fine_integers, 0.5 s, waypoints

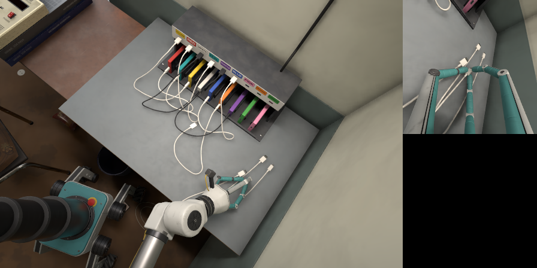R 349 -631 15, 60 -53 -60, -34 -85 40, 12, tips 0 -12 199, 11 6 199, -11 6 199. Base. Camera 180 -464 841, 32 3 -95, 33 -94 8
34862,-63131,1513,24128,-2312,9810,1223,0,-1193,19880,1110,614,19942,-1135,620,19915,0,0,0

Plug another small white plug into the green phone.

34796,-63086,1414,24152,-2311,9797,431,0,-695,19953,710,414,19942,-644,326,19894,4,7,0
